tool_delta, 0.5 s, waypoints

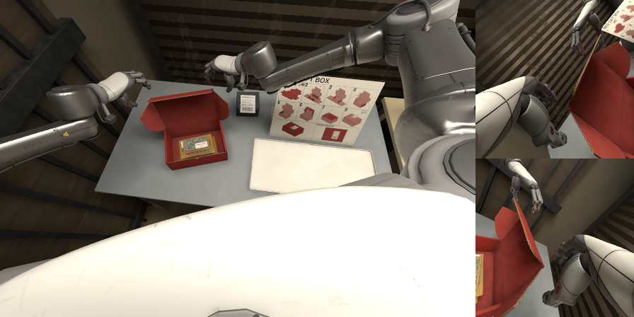R -73 527 564, -22 96 20, -83 -29 48, 69, tips 12 8 134, 25 93 135, 6 93 135, -12 94 131. L -365 523 502, 6 90 43, -50 40 -77, 67, tips 12 -9 134, 25 -92 136, 7 -92 135, -12 -92 132. Base. Head -14 65. Camera 807, 0 91 42, 100 0 0

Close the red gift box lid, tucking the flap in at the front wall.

R516481532497502501501t500500500i500500500m500500500r500501500 L517527526502503496499t500499500i500499500m500499500r500500500 B500500500
